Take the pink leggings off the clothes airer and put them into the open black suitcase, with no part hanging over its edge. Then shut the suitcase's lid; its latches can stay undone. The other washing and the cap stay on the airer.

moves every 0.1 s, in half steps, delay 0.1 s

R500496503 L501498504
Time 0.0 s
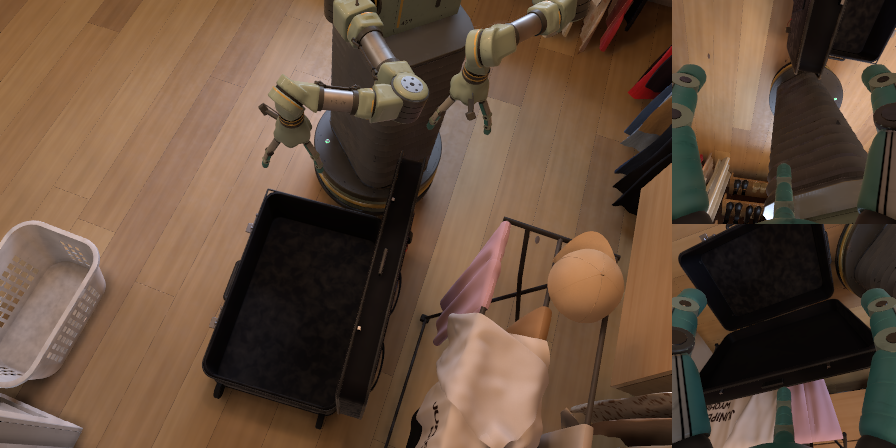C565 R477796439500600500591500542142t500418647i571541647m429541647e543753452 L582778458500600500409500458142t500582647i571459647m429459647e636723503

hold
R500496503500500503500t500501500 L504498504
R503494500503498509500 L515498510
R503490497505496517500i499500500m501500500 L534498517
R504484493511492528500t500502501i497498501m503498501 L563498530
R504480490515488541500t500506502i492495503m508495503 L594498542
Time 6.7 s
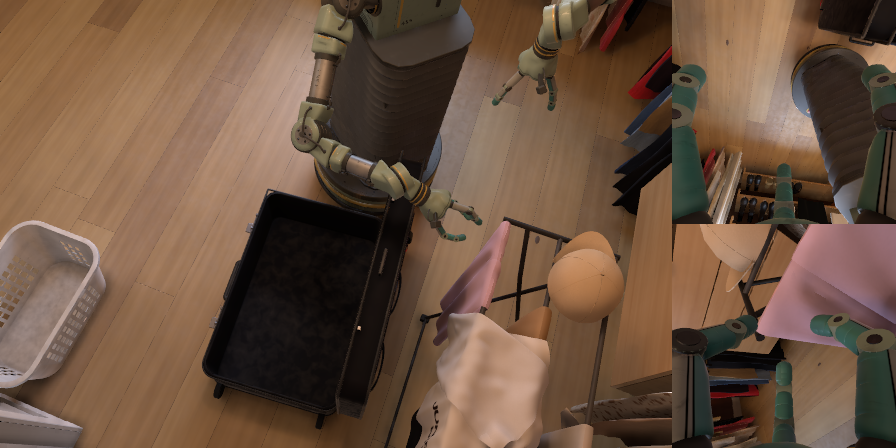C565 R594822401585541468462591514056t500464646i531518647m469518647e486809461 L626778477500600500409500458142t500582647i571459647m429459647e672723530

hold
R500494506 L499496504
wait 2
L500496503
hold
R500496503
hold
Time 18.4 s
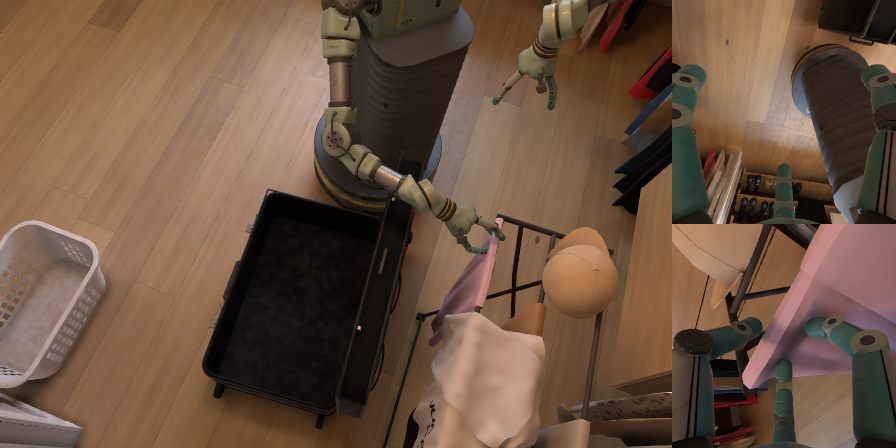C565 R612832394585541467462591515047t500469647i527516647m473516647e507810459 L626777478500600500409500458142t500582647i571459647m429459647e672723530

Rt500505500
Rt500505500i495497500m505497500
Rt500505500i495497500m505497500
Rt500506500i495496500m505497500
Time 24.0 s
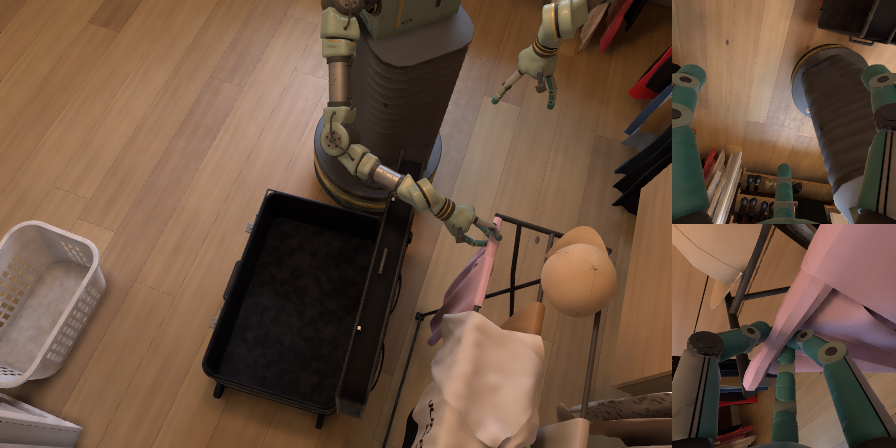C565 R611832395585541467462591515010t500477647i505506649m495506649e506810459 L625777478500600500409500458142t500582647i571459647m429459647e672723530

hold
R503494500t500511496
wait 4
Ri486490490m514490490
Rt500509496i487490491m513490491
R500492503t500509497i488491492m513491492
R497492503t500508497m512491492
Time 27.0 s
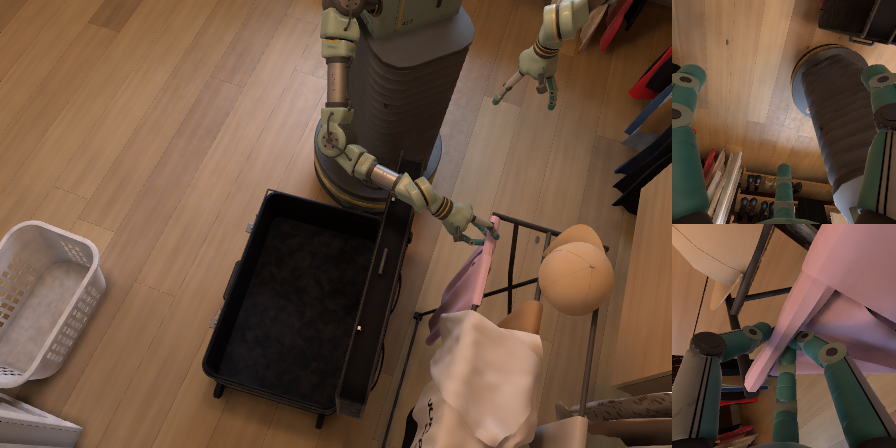C565 R610832396585541467462591515011t500479647i505507649m494508649e504811459 L626778478500600500409500458142t500582647i571459647m429459647e672723530

R493486504
hold
hold
hold
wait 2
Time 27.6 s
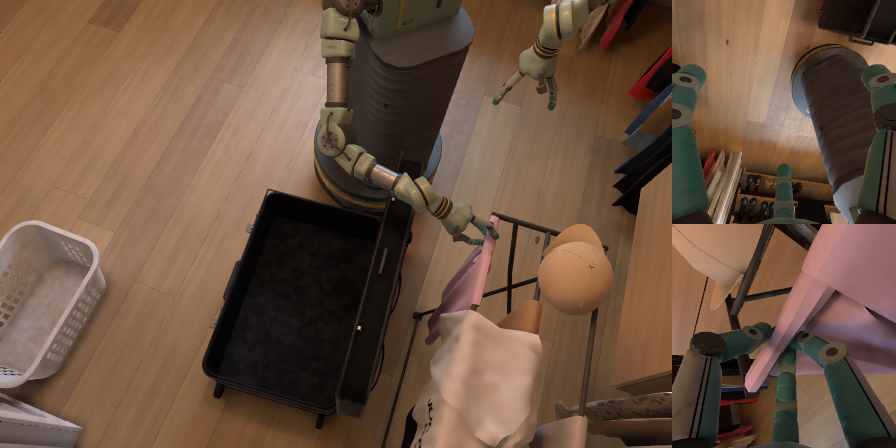C565 R609832396585541467462591515011t500479647i505507649m494508649e503811460 L626778477500600500409500458142t500582647i571459647m429459647e672723530

hold
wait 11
R497494503t500510496i483486488m517486488
R500498503t500516493i477482482m524482482
R506500500t500518491i475481479m526481479
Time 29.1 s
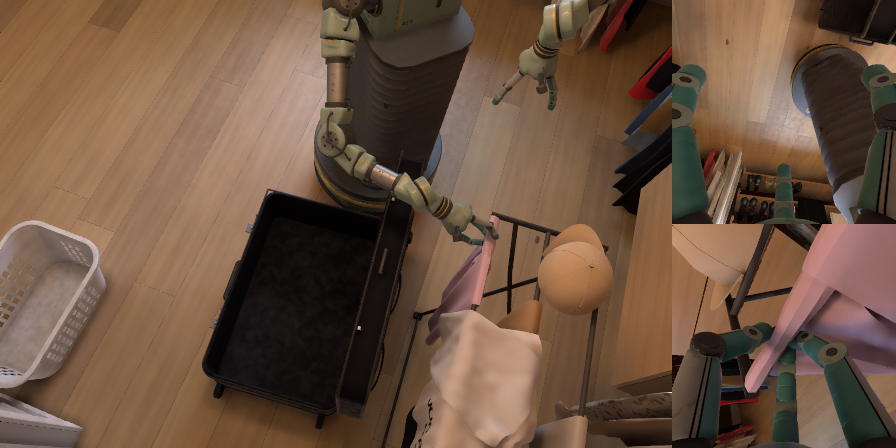C565 R609832396585541467462591515010t500479647i505507649m494507649e503811460 L626778478500600500409500458142t500582647i571459647m429459647e672723530

R511500497
R520498495
R524496493t500517492
R526496492
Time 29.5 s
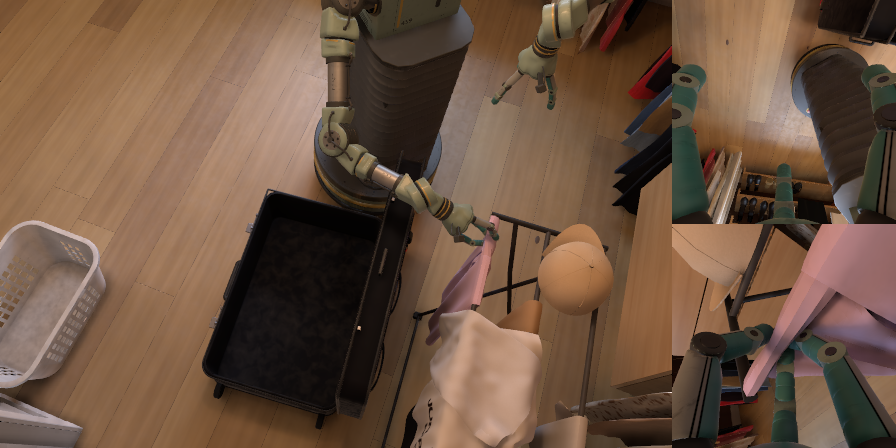C565 R611833395585541467462591515006t500482645i505505648m495505648e505811460 L625777478500600500409500458142t500582647i571459647m429459647e672723530

R528494492
R527494490i476484481
R524494488
R517494489
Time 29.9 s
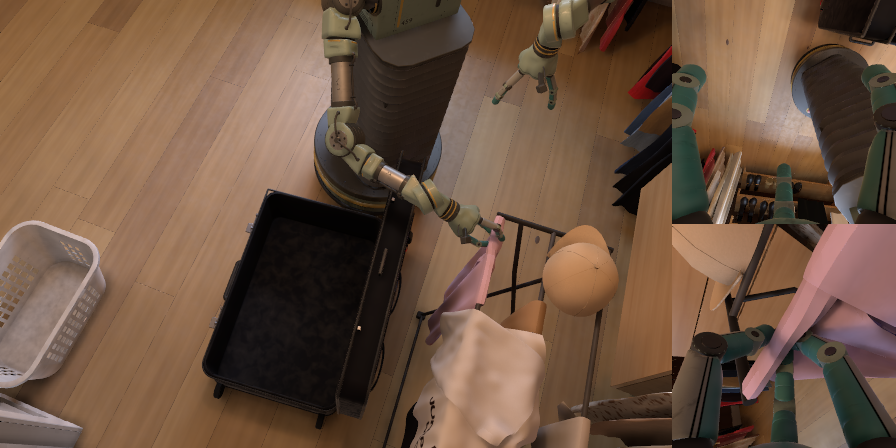C565 R615833395585541467462591515005t500482645i504504648m494504648e510810459 L626777478500600500409500458142t500582647i571459647m429459647e672723530

R511492489
R502492493
R493492496
hold
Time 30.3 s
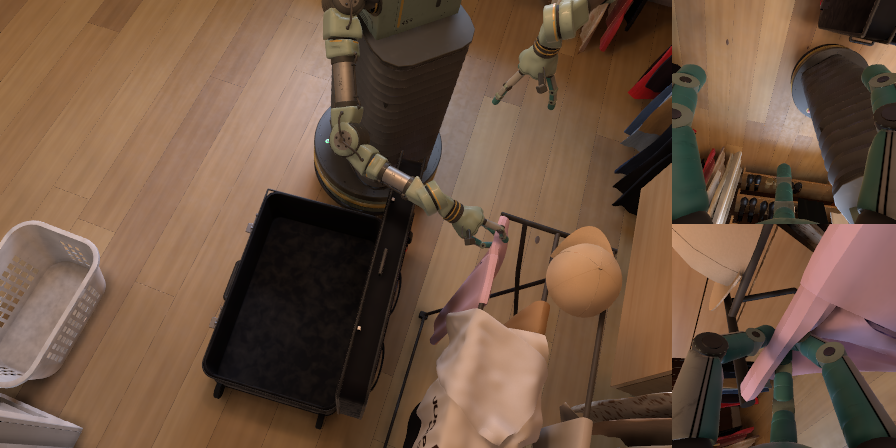C565 R617833394585541467462591515004t500483645i503503647m493503648e513809459 L626778478500600500409500458142t500582647i571459647m429459647e672723530

hold
hold
hold
hold
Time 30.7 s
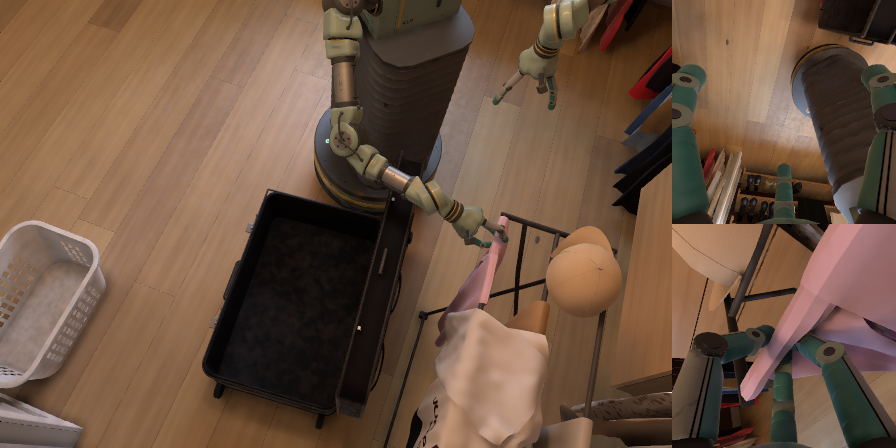C565 R617833394585541467462591515004t500483645i503503647m493503648e512810459 L626778478500600500409500458142t500582647i571459647m429459647e672723530

hold
hold
hold
hold
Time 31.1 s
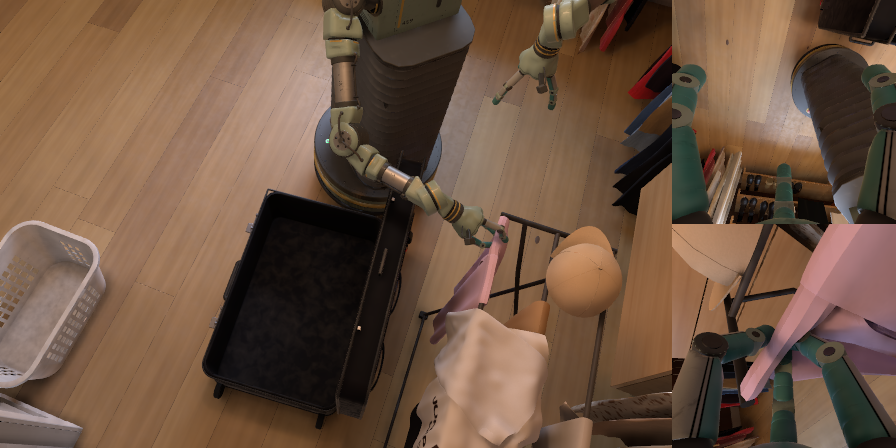C565 R617833394585541467462591515004t500483645i503503647m493503648e512810459 L626778478500600500409500458142t500582647i571459647m429459647e672723530

hold
hold
hold
hold
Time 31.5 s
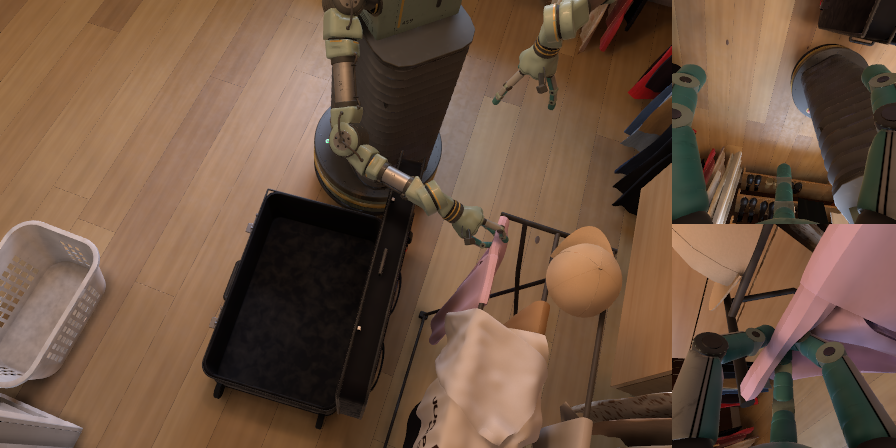C565 R617833394585541467462591515004t500483645i503503647m493503648e512810459 L626778478500600500409500458142t500582647i571459647m429459647e672723530

hold
hold
hold
hold
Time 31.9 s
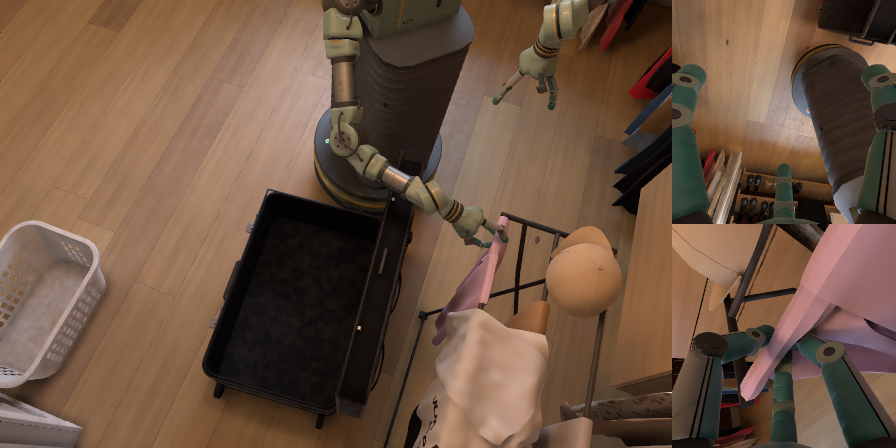C565 R617833394585541467462591515004t500483645i503503647m493503648e512810459 L626778478500600500409500458142t500582647i571459647m429459647e672723530

hold
hold
hold
hold
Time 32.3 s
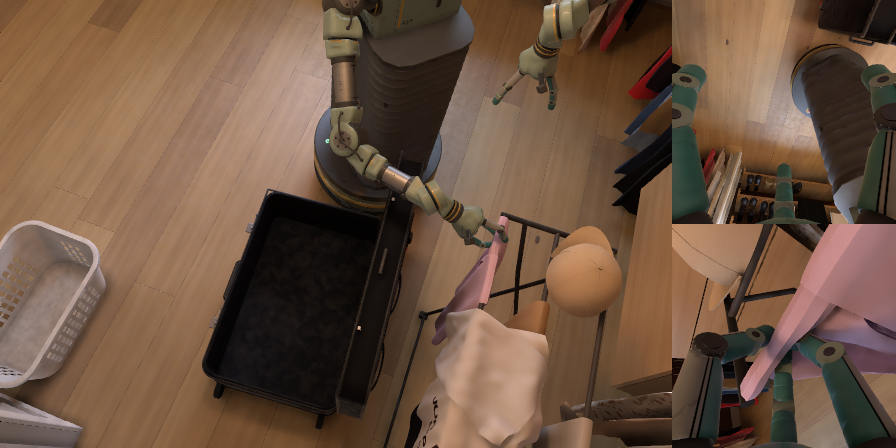C565 R617833394585541467462591515004t500483645i503503647m493503648e512810459 L626778478500600500409500458142t500582647i571459647m429459647e672723530

hold
hold
hold
hold
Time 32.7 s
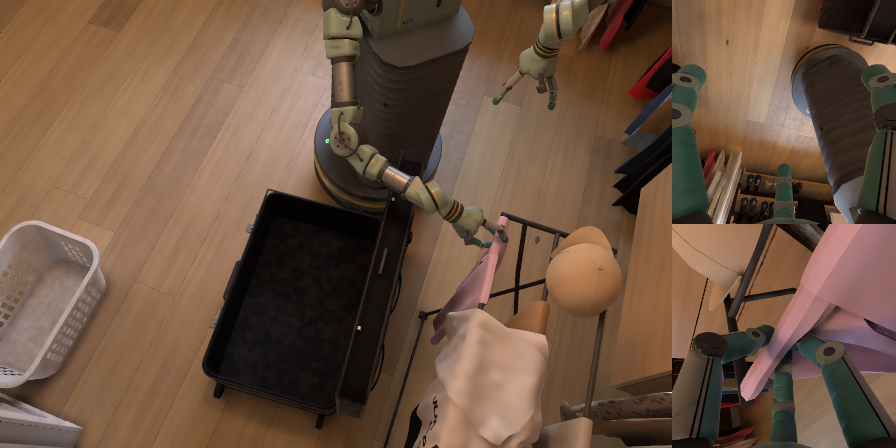C565 R617833394585541467462591515004t500483645i503503647m493503648e512810459 L626778478500600500409500458142t500582647i571459647m429459647e672723530

hold
hold
hold
hold
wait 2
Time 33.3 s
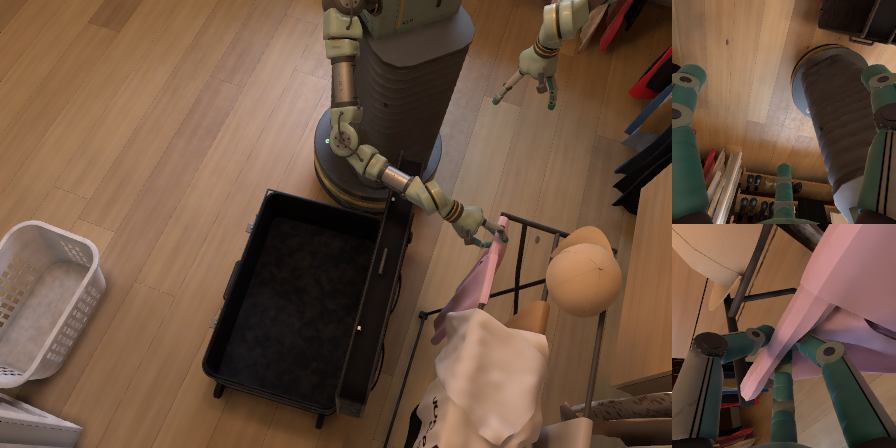C565 R617833394585541467462591515004t500483645i503503647m493503648e512810459 L626778478500600500409500458142t500582647i571459647m429459647e672723530

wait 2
R496494499t500513494i478486483m525486482
R500496503t500512495i480487485m523487484
Rt500506497i489493491m514493490
Rt500495500i508504498m495504497
Rt500488501i522512500m481512499
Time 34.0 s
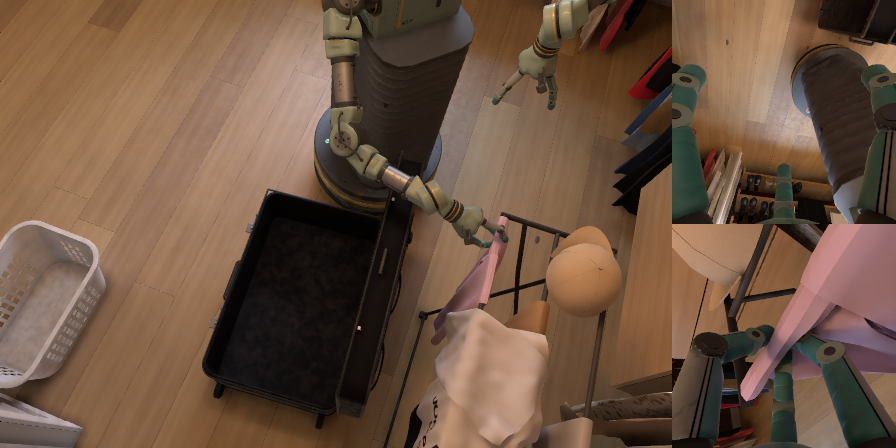C565 R617833394585540467462591515004t500482645i504503647m493503648e512810459 L626777478500600500409500458142t500582647i571459647m429459647e672723530

Rt500487502i523512500m479512499
Ri522511500m480511500
Rt500497501m486507499
Ri504502500
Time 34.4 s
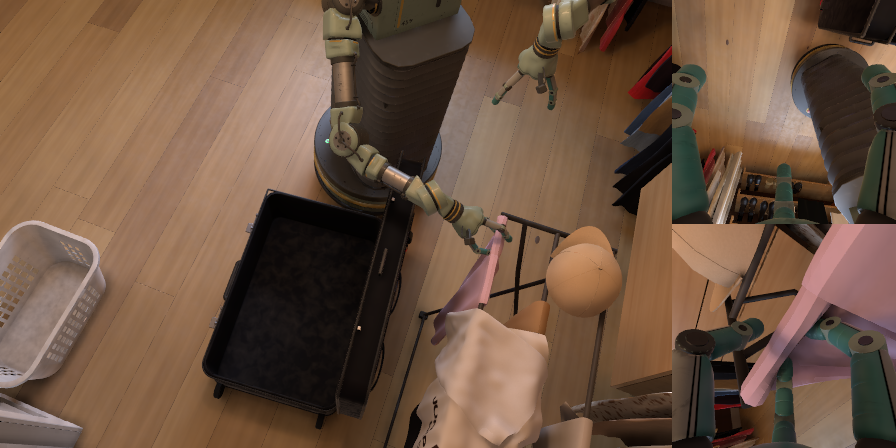C565 R617833394585541467462591515046t500470647i527516646m473516646e512809459 L626777478500600500409500458142t500582647i571459647m429459647e672723530

R499498504i498499501
R491494508m499500501
R483490511m501499501
R476488512i498498500m503498501
